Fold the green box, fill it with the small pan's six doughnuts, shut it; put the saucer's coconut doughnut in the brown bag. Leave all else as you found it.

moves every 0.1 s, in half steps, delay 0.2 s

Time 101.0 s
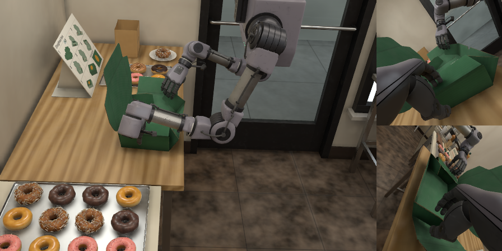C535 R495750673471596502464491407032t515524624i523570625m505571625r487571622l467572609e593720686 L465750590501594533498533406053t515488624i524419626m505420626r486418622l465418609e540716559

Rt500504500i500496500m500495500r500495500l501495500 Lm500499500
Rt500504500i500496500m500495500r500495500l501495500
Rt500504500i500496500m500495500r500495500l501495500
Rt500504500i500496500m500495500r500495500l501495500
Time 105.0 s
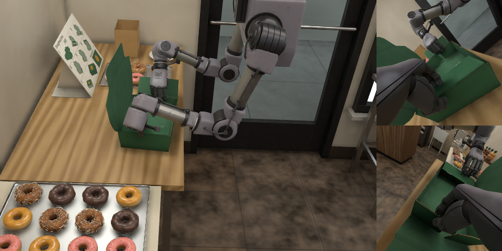C535 R485755669511599499489500401000t515540624i521552624m505552625r489550622l471549610e556722685 L465751596489596525495524403025t516468622i523430624m505426624r487425622l466425609e545719570

Rl500501500 L500506500t499515502i501493501
Ri500501500m500501500r500501500l500502500 Lt500505501i500496501
Rt500499500i500501500m500501500r500501500 Li500498501
Rt500497500i500503500m500503500r500503500l499504500 Lt500498500
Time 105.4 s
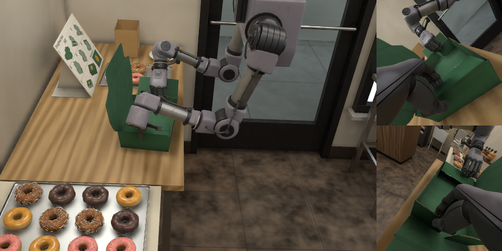C535 R485755669511599499489500401000t515538624i521554625m505553625r489551622l471550609e557722685 L465752596487597523495522403041t515482624i523425625m505426625r487426622l466426609e545719571

Rt500492500i501507500m500509500r499508500l498508500 Lm500501500
Rt500491500i501509501m500511500r499513500l498511500 Li500501500
Rt500494500 Li500502500
Ri500504500l499506500
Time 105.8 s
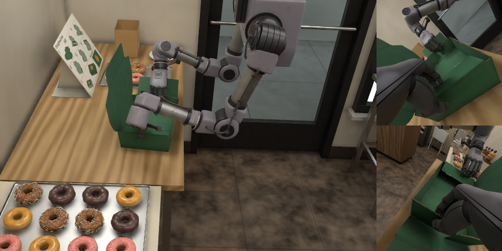C535 R485755669511599499489500401011t515533624i521558625m505558625r488557622l470556609e557722685 L465752596487597522495522403041t515481625i523424626m505426625r487426622l466426609e545719571

Ri500502500l499505500 Li500502499
R500498500 Li500502499
R497482501t500498500i500502500m500502500r500501500l499504500 Li500503499
R490464501i500502500
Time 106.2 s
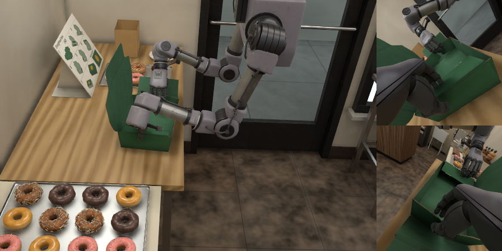C535 R485755669511599499489500401021t515529624i522564625m505565625r488565622l468565609e557722685 L465752596487597522495522403040t515481624i523425626m505426625r487426622l466426609e545719571

R480452506498502503500t500497500i500503500m500503500r500503500l499503500
R467446510496504507500t500498500m500501500r500502500l500501500 Li500503500
R449436520492504509500t500496500i500504500m500504500r500504500l499503500
R440432531488506511500t500498500i500502500m500502500r500502500l500501500
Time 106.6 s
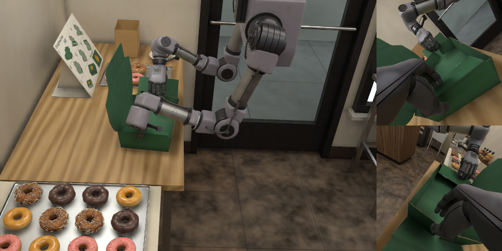C535 R482747670509600498488499401026t515527624i522567625m505567625r487567622l467568609e552721688 L465752596487597522495522403039t515481624i523425625m505426625r487426622l466426609e545719571

R461440561484504511500t500495500i500505500m500505500r500504500l499505500
R490450591479500510500t500498500i500502500m500501500r500501500l500502500
R509456605476498508500t500495500i500504500m500504500r500504500l499505500 Li500502500
R511462606474498507500t500498500i500501500m500501500r500502500l500501500
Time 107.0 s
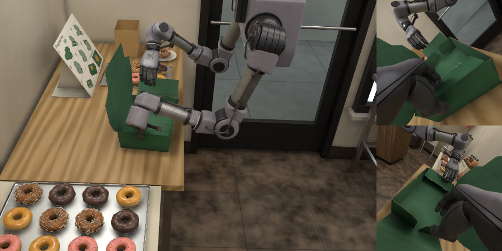C535 R472733679501599489486489402033t515523624i523571625m505571625r487571622l467572610e548715714 L465752596487597522495522403038t515480624i523427625m505427625r487426622l466426609e545719571

R510490604471500505500t500496500i500504500m500505500r500505500l499504500
R508522600469502504500t500499500i500501500m500501500r500501499l500501500
R506550580473502504500t500496500i500504500m500504500r500504499l499504500 Li500499500
R506568551479500503500t500498500i500501500m500501500r500501500l500501500
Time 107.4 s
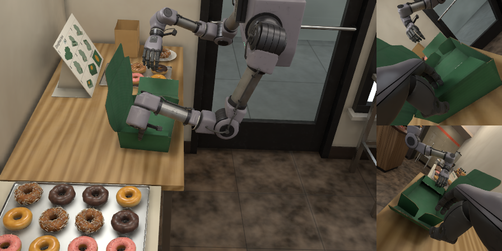C535 R474728701497595469488469406040t515519624i523574625m505575626r487575622l466575610e556696746 L465752596487597523495522403038t515480624i523428625m505427625r487426622l466426609e545719571

R504584524482500503500t500495500i500505500m500504500r500505500l499504500
R501584506487500501500t500495500i501506500m500505500r500505500l499505500 L500500500
R501552498
R501516498500500500500
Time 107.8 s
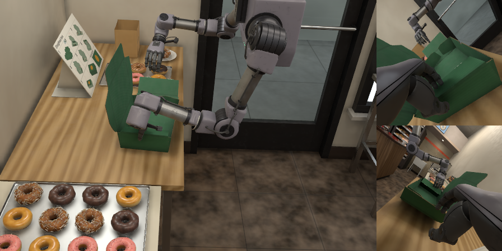C535 R474743710494589454488454412047t515516624i523578625m505578626r486578622l465578610e554699742 L465752596487597522495522403039t515480624i523427625m505427625r487426622l466426609e545719571

Rr500501500
R500500500
hold
hold
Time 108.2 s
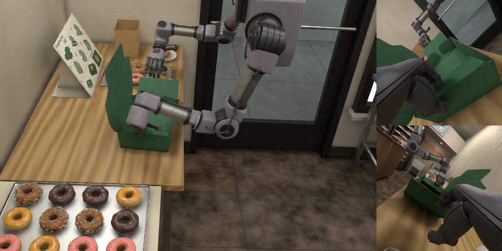C535 R474748710494588453488453413054t515513624i524582625m505581626r486581621l465582610e554700741 L465752596487597522495522403039t515480624i523427625m505427625r487426622l466426609e545719571

hold
L503502499
hold
hold
L500500500
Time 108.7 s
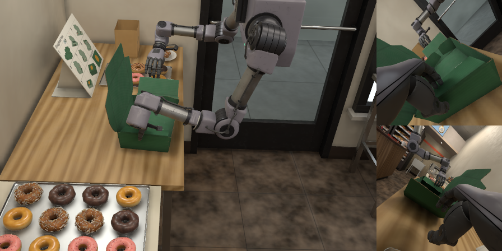C535 R474748710494588453488453413054t515512624i524582625m505581626r486582621l465582610e554700741 L465752596487597522495522403039t515480624i523426625m505427625r487426622l466426609e546719571

hold
R500500486
R499498461
R498490444
R496478443
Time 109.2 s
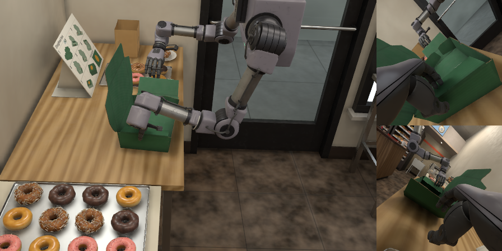C535 R474747707494588453488453413054t515512624i524582625m505581626r486582621l465582610e554702739 L465752596487597522495522403039t515480624i523427625m505427625r487426622l466426609e546719571

R496472447
R497472446
R495476440500500500500m500501500
R495482437503500499500
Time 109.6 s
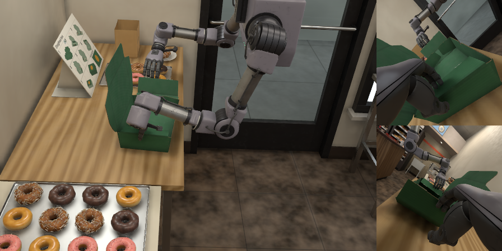C535 R473743695494588454488453412054t515512624i524582625m505581626r486582621l465582610e556705735 L465752596487597522495522403039t515480624i523427625m505427625r487426622l466426609e546719571

R495490437504500500500
R495500440506500499500
R496510443508500498500
R496520447510500499500
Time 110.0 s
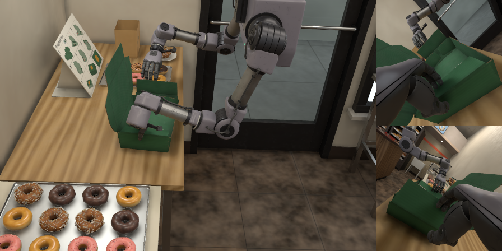C535 R472740682494590456488455411055t515512624i524582625m505582625r486582621l465582610e555712725 L465752596487597522495522403039t515480624i523426625m505427625r487426622l466426609e546719571

R499530461510500499500
R500538478510500499500 Li500500499
R500540496510500499500
R501540510510500499500i500499500
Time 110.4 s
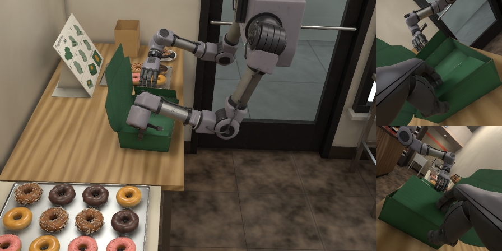C535 R472745672495592462488462408055t515512624i524582625m505582625r486582621l465582610e554717711 L465752596487597522495522403039t515480624i523426625m505427625r487426622l466426609e546719571

R503534514
Ri500499500m500497500 Li500501501
R502506504503500499500
Rm500495499
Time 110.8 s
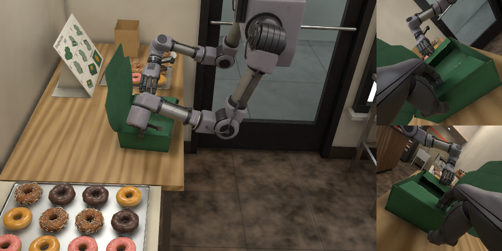C535 R472752674495594466487466407056t515512624i524582625m505585626r486582621l465582610e554718710 L465752596487597522495522403039t515480624i523426625m505427625r487426622l466426609e546719571

hold
Rm500494499
R501504498504500500500t500502500m500499500r500497500l500498500 Lt500498500i500502500r500503500l501503500
R500500488507500504500t501506500i500497500m500498500r500496500l501496500 L499500502t501493499i500504499m500501500r501507500l501506500
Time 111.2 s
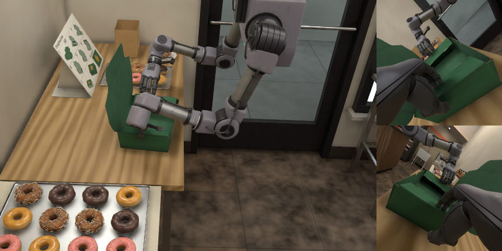C535 R472752674495594467488466407057t515512624i524582625m505585625r486582621l465582610e554718710 L465752596487597522495522403039t515480624i523426626m505427625r487426622l466426609e546719571

R500498481507500507500t501508500i500496500 L499500502t501492499i500504499m500502500l501505500
R500496478507500507500i500496500m500498500 L499500502
R500496478509500508500t500506500i500496500m500497500r500497500l501498500 Lr500501500
R500500478509502508500i500497500 Lt500496499i500504500m500502500r500502500l500502500
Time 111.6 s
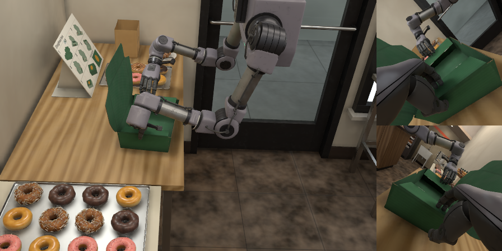C535 R471751671492595471489470405048t515518624i523580625m505583625r486578621l465578610e555719705 L465752597487597522495522403032t515475624i523428625m505428625r487432622l467431609e545719571

R500504478509502508500t500505499i500496500m500496500r500496500l501497500 Lt500496499
R501504479511500509500t500506499i500495500m500496500r500496500l501496500 Li500505500l500502500
R504506483511500516500t500506499i500495500m500496500l501496500 L502504501500500512500t500495499m500502499r500501500l500502500
R505512492513502532500i500496500m500497500r500497500 L506510502497500531500r500501500
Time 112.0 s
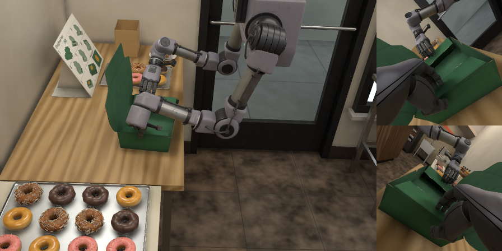C535 R471751667486596477490476404039t516524624i523575625m505579625r487575621l466576610e557721696 L465752597487597522495522403029t515474624i523429625m505430625r488434622l468433609e545719571

R509518496514504545500t500501500i500499500 L511516502495498544500
R513520499513504546500t500503500i500497500m500497500r500497500l501497500 L513522501493496548500i500503499m500501500r500501500l500501500
R512522500514504545500 L513526499494496546500
R511526505514504542500r500498500 L513530499494496543500
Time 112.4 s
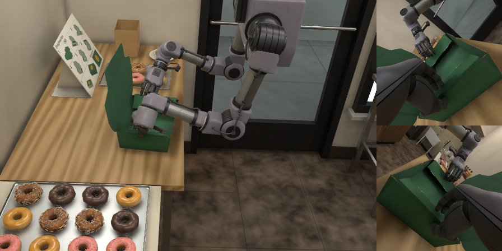C535 R471754665461591486493482402033t515526623i523572625m505576625r487571621l467572610e569723689 L465753596464591520491518402026t515473623i522431625m505431624r488435622l468434609e558722573

R511530505512506536500 L510534495491494537500
R509532508513506525500 L509534494491494525500
R506532509512502515500 L508534491492498516500
R505534510 L505536489
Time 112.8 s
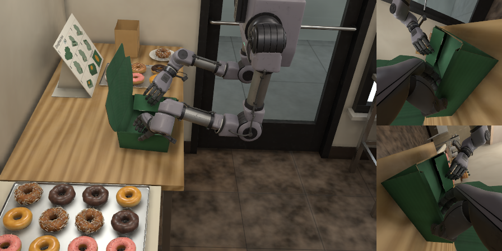C535 R471756666436577495493488401033t515528624i523577626m505574625r487569621l467570610e582722684 L466756596438577515490512401029t514473623i523425625m505432624r488435622l468435609e571723575

R503538514508498498500 L501542487491502499500
R502542515509496496500i499488499 L500544486489504498500
R505540515 L501542484
L504540486488500497500
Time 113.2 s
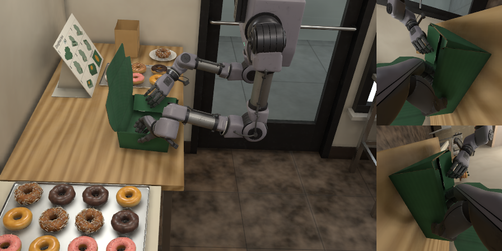C535 R471758667432573496494489401036t515529623i524583626m505576625r487569621l467570610e583722686 L465758596433573516489511401032t515471623i523420626m505428625r488435622l468435609e572723573

R508534514512500496500
hold
R506502499500500500500 L506502499500500500500
hold
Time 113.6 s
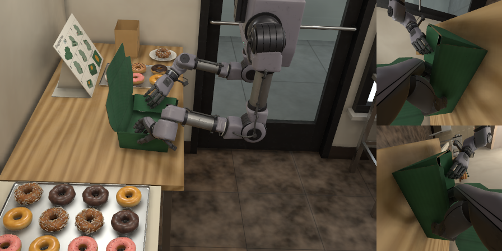C535 R471759667432573495495489401038t515529623i524585625m505578625r487569621l467570610e583722687 L465759595433572517488511401033t515470623i524419625m505426625r488435622l468435609e571723573

Lt500497500m500504500
R501506506i499488499 Li499512499m500501500
L502506497
hold
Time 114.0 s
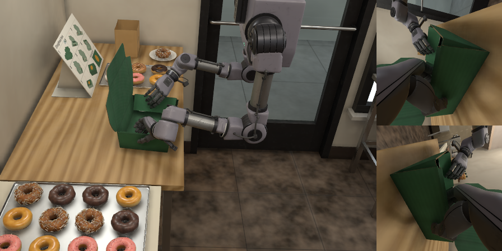C535 R471758666431572494495487401034t515529623i524581626m505574625r487569621l467570610e583722687 L465758596433572518487513402031t515472623i523422626m505429625r488435622l468435609e572723572

R505520510509500496500 L503520492492500497500t501496499m500502500
R507536519515500495500 L504540483484498495500t501495499
R507538519513500494500 L504540483484498495500i499513498
L507534485t500498500m500506499
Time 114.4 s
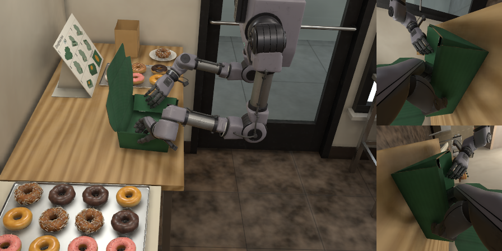C535 R471759667432573496495490401034t515529623i524582626m505575625r487569621l467570610e583722686 L465759595433572516488510401030t515470623i523421626m505428626r488435622l468435609e571723574

Rt500501499i499485499 L507532485i499515499r500501500
Rt500502499i499484499m500495499 Lt500498499
Rt500503499i499483499 Lt500497499i499516499r500502499
R506502499500500500500t500503499 L506502499500500500500m500507498
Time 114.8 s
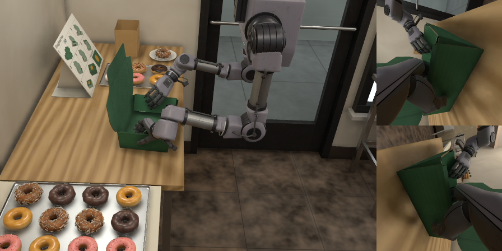C535 R471760668432573497495491401036t515530623i524584625m505578625r487569621l467570610e583722686 L465760595433573515488509401029t515468623i523420626m505426626r488435622l468435609e571723573

hold
Lt501496499i499515498
Rt501502500 Lm500503500
L502506497t501495499
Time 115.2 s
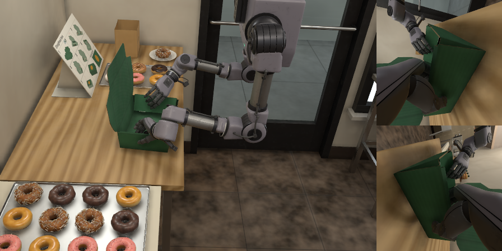C535 R471760667432573495495489401030t515532622i523580626m505574625r487569621l467570610e583722686 L465760595433572516488511401028t515469623i523423626m505429625r488437621l468435609e571723573

R504512509506500499500 L502512494494500498500i499513498
R505524515509498496500 L503526488490500496500
R506530516510498495500t500501500 L505532484489500495500t501495498m500503499
L506528487t501497499i499514498m500505499
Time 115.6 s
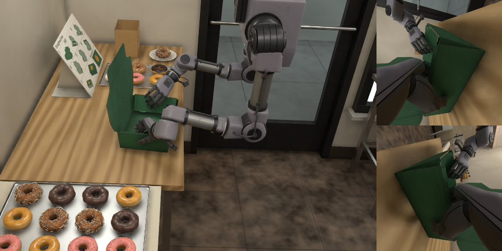C535 R471760667432573497495491401029t516533622i523580626m505574625r487569621l467570610e583722686 L465760595433573515488509401027t515468623i523423626m505429626r488437621l468435609e571723574

R507524512508500495500 Lr500500501
hold
L508526488492498497500r500501500
hold
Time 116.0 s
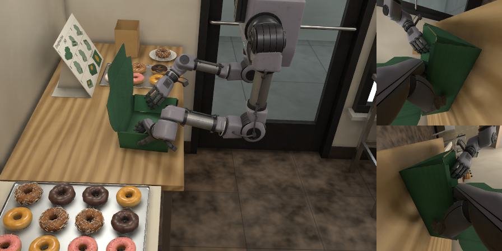C535 R471761668432574497495492400030t516534622i524581626m505575625r487569621l467570610e582722686 L465761595433573514488508401025t515466622i523423626m505428626r488436622l468435609e571723574

hold
R506502499500500500500r500499500 L504502500500500500500
hold
Li499512498m500503499
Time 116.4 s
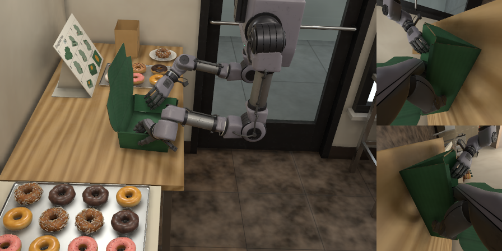C535 R471761668432574497495492400030t516534622i524581626m505575625r487569621l467570610e583722686 L465761595433573514488508401025t515466622i523423626m505428626r488436622l468435609e572723574

Rr500499500 Li499510498
hold
R503508507 L502508494
R502516511507500497500 L502516489495500497500
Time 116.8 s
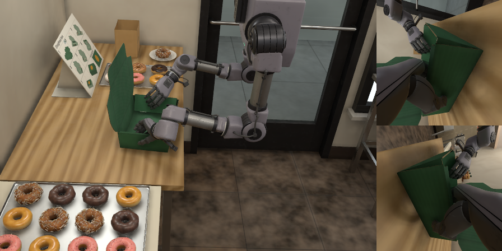C535 R471761667432573497495491401027t516533622i523578626m505573625r487568621l467570610e583722685 L465760595433573514488508401025t516468623i523425626m505430625r488437621l468435609e572723574

R504522512 L504524486493500496500
R505520510507500497500 L504522486t500497499r500501500
Lt500499499i499511498m500503499r500501500
hold
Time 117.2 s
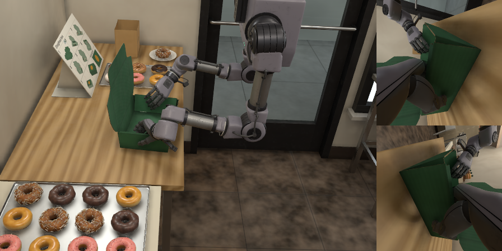C535 R471762668432574498495493400028t516534622i523578626m505574625r487568621l467570610e583722685 L465761594433573513488507401023t516465622i523425626m505430625r488436621l468435609e571723574

R505516508
hold
R503502499500500500500 L503500499500500500500
hold
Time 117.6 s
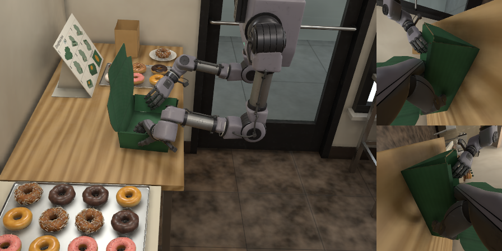C535 R471762668432574498495493400028t516534622i523578626m505574625r487568622l467570610e582722685 L465762594433573514488508401022t516465622i523426625m505430625r488435622l468435609e571723573

R503504502
Lt500498500i499509499m500502500
L502504497
hold
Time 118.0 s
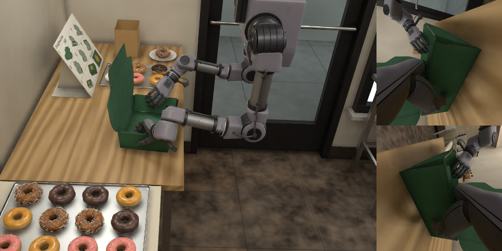C535 R471761668432573498495493400026t516534622i523577626m505573625r487567621l467570610e583722685 L465761595433573514488508401022t516466622i523427626m505431625r488436622l468435609e571723574

hold
hold
hold
hold
hold
hold
hold
hold
Lt500497499
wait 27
R502500501500500500500 L502500501500500500500
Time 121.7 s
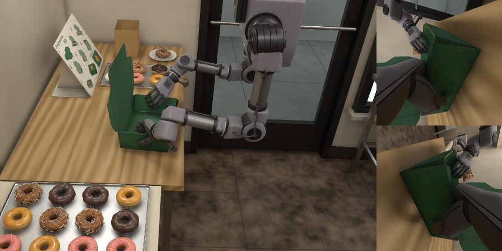C535 R471761668432573498495493400026t516534622i523576626m505573625r487567621l467570610e583722685 L465761595433573514488508401022t516466622i523427626m505431625r488436622l468435609e571723574

hold
Rt500502500i499489499m500498500r500499500l500498500
Rm500497500
Rl501497500
Ri500495499m500499500l500499500 Lt500498500i500505500m500501500
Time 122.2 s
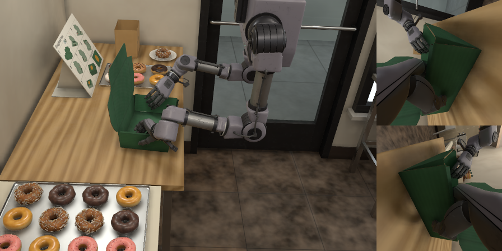C535 R472761668432573498495493400024t516534622i523574626m505572624r487567621l467569610e583722685 L465761595433573514488508401022t516466622i523427626m505431625r488437621l468435609e571723574

Rt500500499i500500499m500502500r500501500l500501500 Lt500499500i500501500m500500499
R499502502t500499500i500501500l499503500 Lt500501500i500499500m500499500r500499500l500499500
Ri500501500m500503500r500502500 L499502497m500499500
Rt500498500r500502500l499503500 Lt500502500i500500499m500499501r500498500l500498500
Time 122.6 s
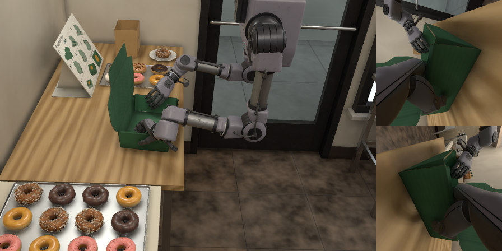C535 R472761668432573498495493400025t516534622i523576626m505571625r487567621l468568610e583722685 L465761595433573514488508401023t516467622i523426626m505431625r488436621l468435609e571723574

Rm500502500 Li500500499m500499500r500498500l500498500
Ri500499500m500500499 Lt500503500i500499500m500497500r500497500l499497500
Rm500499500 Li500499500
R500498500499500494500t500491502i500498499m500498501r500502500 L500498500499500494500t500504502i500502500m500501500r500498500l500499500
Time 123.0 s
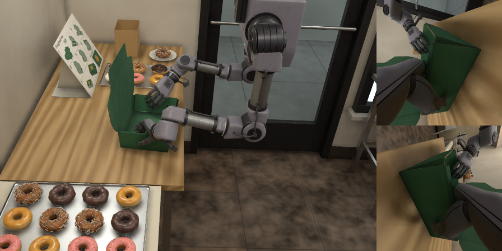C535 R472761668432573498495493400029t515532622i523578626m505574624r487569621l467571610e583722685 L465761595433573514488508401028t515469622i523424626m505428625r488434622l468432609e571723574

R499490497495500485500t500495502i500497499m500502501r500501500l500499500 L500490504501502484500t500498500i500505499m500504499
R497484493491500477500t500501500i500494499m500501500 L496482507503502476500t500495500i499507499m500505499
R494482494490500475500t500509498i499492499m500500499 L494480506504502472500t501492498i499507499
R493482496489498472500 L496482507505502470500t500495499
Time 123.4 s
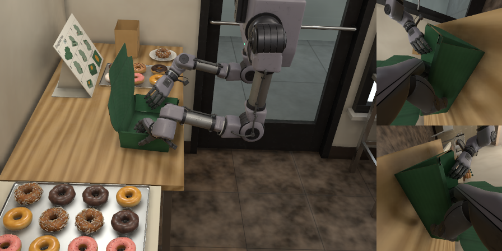C535 R472760667440580495494490401033t515527624i523576625m505574625r487570622l467571610e579723685 L465759595441579515488510401026t515469623i523425625m505430625r487432622l467431609e567723574

R494486498490498470500t500501500i500497500m500499500r500502500l500502500 L494484506505502470500t500501500i500503500m500500501r500499500l500499500
R494488501490498470500t500492501i500502500m500501501r500504500l499504500 L492486505504502472500t500507501i500501500m500497501r500497500l499497500
R493488500490496470500t500488501i500504500m500503501r499506500l499506500 L493488503503504476500t500508501r500496500l499496500
R493488503489496469500t500491501i500502501m500501501r500503500l499503500 L496492502501502484500t500507501
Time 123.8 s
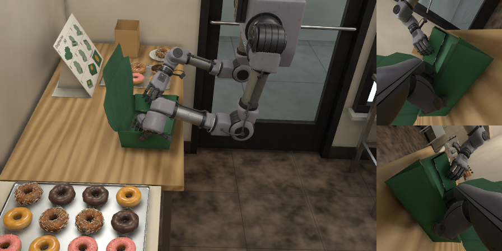C535 R471757666458590489492484402031t515527624i523573625m505573625r487572622l467572610e570723689 L465756597460590518490516402027t515472624i523428625m505431625r487431622l467430609e557722574

R494486506487498468500t500492500i500504500m500504500r500504500l499504500 L500498500501500491500r500499500
R497486512486498470500t500497500i500501500m500502500r500502500l500502500 Lt500502500i500501500
R498488515483498470500t500495500i500504500m500505500r500505500l499505500
R497488519481498474500t500499500i500501500m500501500r500502500l500502500
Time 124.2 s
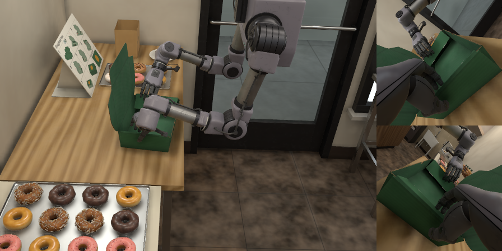C535 R471754667480596479490477403047t515516624i523578625m505577625r487577622l466577610e559722696 L465755597468593520490518402035t515478624i523428625m505429626r487428622l467427609e554721573

R499486523484500480500t500496500i500504500m500504500r500504500l499504500 Li500502500
R502484527487500487500i500502500 L500500500
R502486527492500495500m500503500
R501494524496500500500
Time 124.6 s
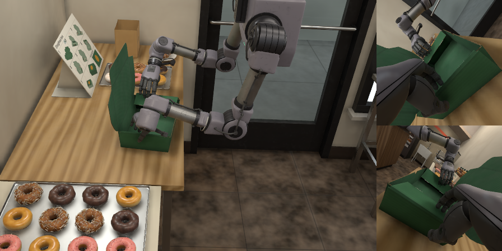C535 R472751672495595468486468406054t515513624i524582626m505581625r486581622l465582610e554719707 L465755597468593520490518402035t515478624i523428625m505429626r487428622l467427609e554721573

R502506511500500500500
R503512499m500499500
R500514496503500499500
R501516498
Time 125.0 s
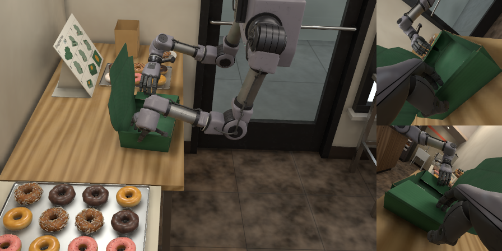C535 R472751674495594466486466407056t515512624i524582626m505584625r486582622l465582610e554717711 L465755597468593520490518402035t515478624i523428625m505429626r487428622l467427609e554721573

R501510498503500499500m500497500
Rm500496500
Ri500499500
Rm500496500
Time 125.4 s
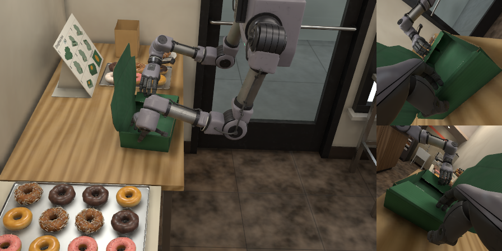C535 R472752674495594467486467407056t515512624i524582626m505584625r486582622l465582610e554718710 L465755597468593520490518402034t515478624i523429625m505429626r487428622l467427609e554721573

Rm500495501 L503504499498500506500t500497500m500502500r500502500l501503500
L507508500497500519500t500496500i500502500r501506500l501506500
L512510500496498528500t500493499i500504499m500502499l501506500
Rm500495500 L513512499497498531500
L509512496497498531500t501494498i500505499m500502499r500504500l501503500
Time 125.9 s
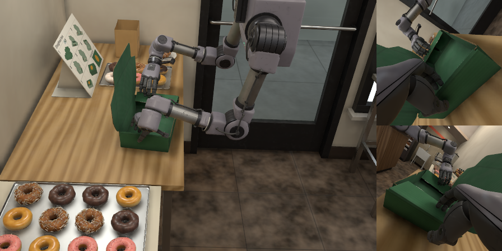C535 R472752674495594467487467407055t515512624i524581626m505583625r486582622l465582610e554718710 L465756597459589519489515402031t515476624i523430625m505430625r487432622l467431609e560722574

L508514495496496528500t501494499m500502500
Rm500494500 L507514497497496524500t501495499i500504499m500502500r500502500
L505514496495496518500t500495499i500504499m500502500l500501500
L502516494495498511500t500495499i500505499m500503499r500501500l500502500
